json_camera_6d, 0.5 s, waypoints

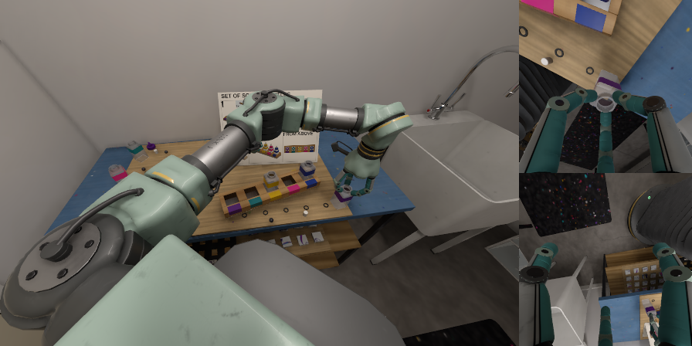R 519 220 175, 0 68 73, -84 -39 37, 142, tips 0 -82 147, 71 41 147, -71 41 147. L 288 48 567, 0 68 73, 35 -69 64, 27, tips 0 20 146, 19 -11 147, -20 -11 146. Base. Head 32 47. Camera 558, 0 -68 -73
{"right": {"position": [0.519, 0.220, 0.175], "rotation": [-0.537, 0.619, -0.574, -0.844, -0.393, 0.366], "gripper": 0.142, "thumb": [0.000, -0.082, 0.147], "index": [0.071, 0.041, 0.147], "middle": [-0.071, 0.041, 0.147]}, "left": {"position": [0.288, 0.048, 0.567], "rotation": [-0.937, -0.256, 0.238, 0.349, -0.687, 0.637], "gripper": 0.027, "thumb": [0.000, 0.020, 0.146], "index": [0.019, -0.011, 0.147], "middle": [-0.020, -0.011, 0.146]}, "base": [0.000, 0.000, 0.000], "head": [0.565, 0.820]}

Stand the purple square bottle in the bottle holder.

{"right": {"position": [0.519, 0.220, 0.175], "rotation": [-0.537, 0.619, -0.574, -0.844, -0.393, 0.366], "gripper": 0.142, "thumb": [0.000, -0.082, 0.147], "index": [0.071, 0.041, 0.147], "middle": [-0.071, 0.041, 0.147]}, "left": {"position": [0.282, 0.026, 0.543], "rotation": [-0.939, -0.249, 0.239, 0.345, -0.686, 0.641], "gripper": 0.013, "thumb": [0.000, 0.011, 0.141], "index": [0.006, -0.003, 0.139], "middle": [-0.006, -0.004, 0.140]}, "base": [0.000, 0.000, -0.001], "head": [0.565, 0.820]}
